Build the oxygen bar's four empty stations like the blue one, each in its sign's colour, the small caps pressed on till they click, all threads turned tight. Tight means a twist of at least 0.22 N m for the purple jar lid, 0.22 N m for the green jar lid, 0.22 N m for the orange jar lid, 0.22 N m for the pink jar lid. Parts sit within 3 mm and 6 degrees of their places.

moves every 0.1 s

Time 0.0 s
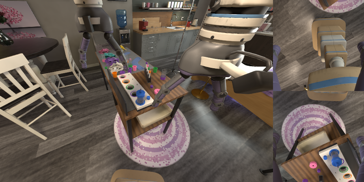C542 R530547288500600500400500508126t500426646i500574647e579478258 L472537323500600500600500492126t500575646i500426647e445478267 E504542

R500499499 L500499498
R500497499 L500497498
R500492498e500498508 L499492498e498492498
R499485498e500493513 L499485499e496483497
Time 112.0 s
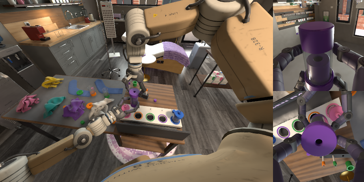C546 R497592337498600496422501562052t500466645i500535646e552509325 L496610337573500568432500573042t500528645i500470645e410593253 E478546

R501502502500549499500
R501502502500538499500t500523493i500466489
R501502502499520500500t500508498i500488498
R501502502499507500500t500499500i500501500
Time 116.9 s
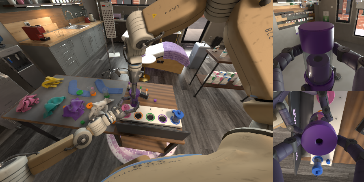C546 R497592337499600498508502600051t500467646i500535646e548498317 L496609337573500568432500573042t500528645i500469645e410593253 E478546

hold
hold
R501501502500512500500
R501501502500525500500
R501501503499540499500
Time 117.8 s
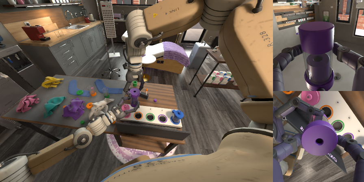C546 R497592337499600498585502553051t500467646i500535646e550502321 L497609337574500568432500574042t500528645i500470645e410593253 E478546

R501501502499554498500
R501501503499556499500
R502501503499556499500
R502501502499556498500
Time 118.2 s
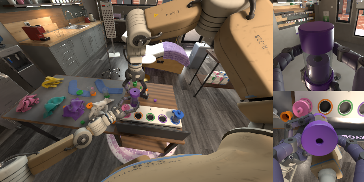C546 R497592337498600498597501477051t500467646i500535646e552507325 L497609337574500568432500574042t500528645i500469645e410593253 E478546

R502501501499555498500e487503499
R501501501499556498500e487499496
R501501502499555498500e488499496
R502501502499555499500e488497495
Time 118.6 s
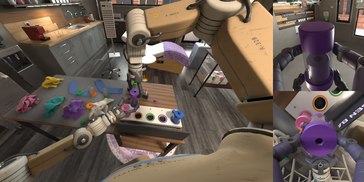C546 R497592337498600498552499415051t500467646i500535646e552509326 L497609337574500568432500574042t500528645i500469645e410593253 E478546

R502501501499555499500
R502501501498556499500e488496495
R501501501498555499500
R501501501499554499500e487496495
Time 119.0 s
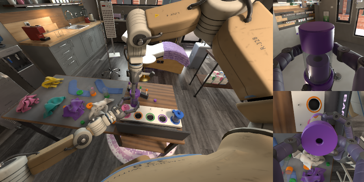C546 R498592337498600498475497403051t500467646i500535646e553509326 L496609337574500568432499574042t500528645i500469645e410593253 E478546

R501501501499555498500
R501501501499556499500e487496495
R501501502499556499500
R501500502499556499500e488496495
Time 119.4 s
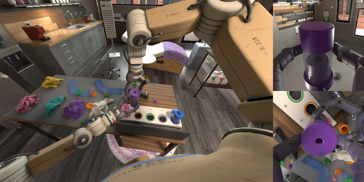C546 R498592337498600498414498450051t500467646i500535646e553509326 L496609337574500568432499574042t500528645i500469645e410593253 E478546

R501501501499556499500e488497495
R501501501499556499500e487495494
R501501501499555499500e487495494
R500500502499555499500
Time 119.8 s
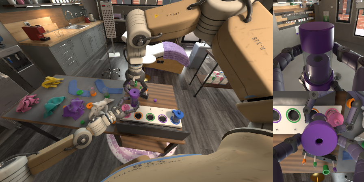C546 R498592337498600498401499517051t500467646i500535646e552508325 L496609337573500568432500573042t500528645i500469645e410593253 E478546

R501501502499554499500e487502498
R501501502499546499500
R501501502499535499500t500523493i500465488e487498496
R501501502499519500500t500508498i500487498
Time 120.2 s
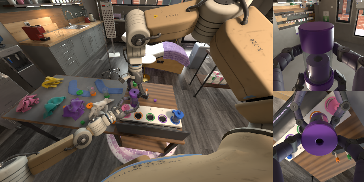C546 R498593337499600498440501580051t500467646i500535646e552510326 L496610337573500568432500573042t500528645i500469645e410593253 E478546

R501500501500507500500t500499500i500501500
Rt500497500i500503500
Rt500495500i500504500
R500501502t500493500i500505500
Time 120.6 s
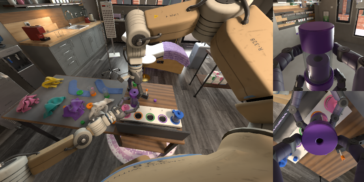C546 R498592337499600498445501584058t500464646i500538647e552510326 L496610337573500568432500573042t500528645i500469645e410593253 E478546

Rt500495500
Ri500501500
R501501502500498500500
R501501502500489501500
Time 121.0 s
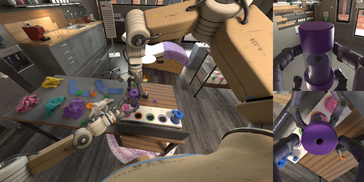C546 R497592337499600498444501583066t500459646i500541647e552510326 L496610337573500568432500573042t500528645i500469645e410593253 E478546

R501501502500477501500
R502502502500464501500
R501501502500455501500e486489490
R501501503501451501500
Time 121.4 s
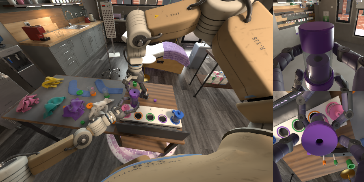C546 R497592337498600498413500549065t500459646i500541647e552508325 L496610337573500568432500573042t500528645i500469645e410593253 E478546

R501501502501450501500
R501501502501449501500
R501501502500450501500e485488489
R501501503500450501500
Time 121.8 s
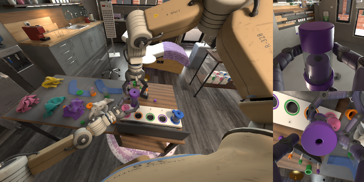C546 R498592337498600498402498478065t500459646i500541647e551504323 L496610337573500568432500573042t500528645i500469645e410593253 E478546

R501501502501450501500
R501501502501449501500
R501500502501449501500
R501501502500450501500e488496493
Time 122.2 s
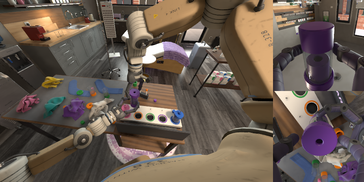C546 R498592337499600498442498419065t500459646i500541647e550501320 L496610337573500568432500573042t500528645i500469645e410593253 E478546

R501501502500451501500e489500496
R500501502500459501500
R501501502501469501500t500505500i500495500
R501501502501483500500e489499496
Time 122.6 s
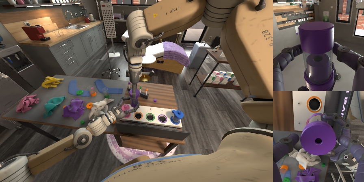C546 R497592337499600497493497400065t500459646i500541647e550500320 L496610337573500568432500573042t500528645i500469645e410593253 E478546

R501501502500493500500i500495500
Rt500505500i500495500
Ri500495500
Rt500504500i500492499
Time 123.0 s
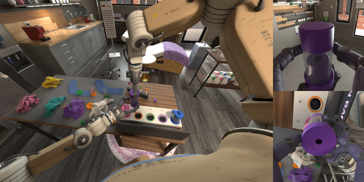C546 R498592337499600498504498400056t500464646i500536647e550501320 L496610337573500568432500573042t500528645i500469645e410593253 E478546

Rt500515497i500475494
Rt500527492i500461486
R501501502500502500500t500530490i500458483
R501501502500513500500t500532489i500457482
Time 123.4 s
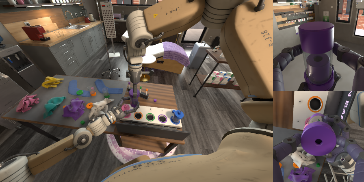C546 R498592337499600498503498400052t500465646i500534646e550501320 L496610337573500568432500573042t500528645i500469645e410593253 E478546

R501501502500526500500
R501501502499540499500
R500502502499550499500i500456482
R500502502499556499500e490506501
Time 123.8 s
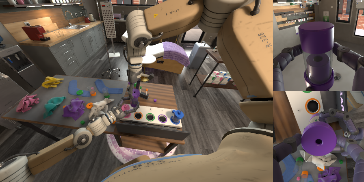C546 R497592337499600498452498413051t500466645i500534646e551504323 L496610337573500568432500573042t500528645i500470645e410593253 E478546

R501501502499555499500
R501501502499557499500
R501502502499557499500
R501501503499557498500e488505499
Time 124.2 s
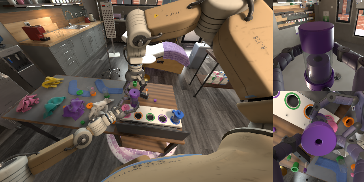C546 R497592337498600498403498474051t500466645i500534646e552508325 L496610337573500568432500573042t500528646i500470645e410593253 E478546

R501501502499554498500e486499495
R501501502499546498500 Li500541483
R501501502499534499500
R502501502500520500500
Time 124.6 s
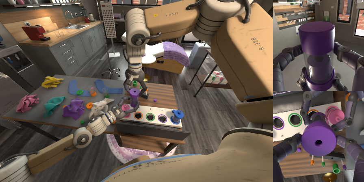C546 R497592337498600498407500538051t500466645i500534646e552509326 L497609337574500567433500574041t500529646i500471645e410593253 E478546

R502502502500509500500
hold
R501501502499501499500
hold
